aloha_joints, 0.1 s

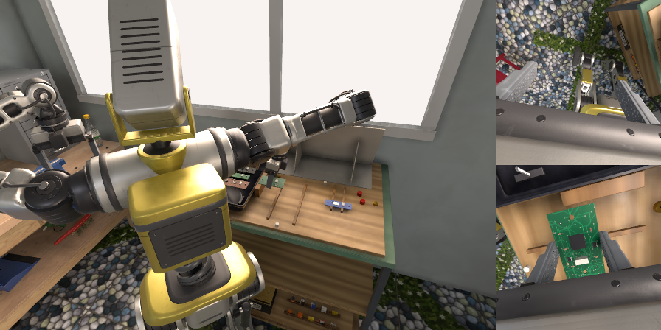R joints 40 104 -74 129 -100 48 -17, 264 -386 110, 12 12 -99, 71 -71 0, 57. L joints 118 65 -86 130 -61 104 -110, 290 230 370, 0 0 -100, 0 -100 0, 110. Torso joints 456. Base. Camera -498 26 768, 77 -32 -56, -41 -91 -5
[2.067, 1.132, -1.502, 2.276, -1.067, 1.815, -1.926, 1.00, 0.706, 1.811, -1.297, 2.245, -1.742, 0.845, -0.291, 0.52, 0.456, 0.000, 0.000, 0.000]

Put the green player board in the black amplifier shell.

[2.066, 1.132, -1.502, 2.276, -1.067, 1.814, -1.927, 1.00, 0.728, 1.660, -1.215, 2.310, -1.847, 0.995, -0.063, 0.43, 0.456, 0.000, 0.000, 0.000]
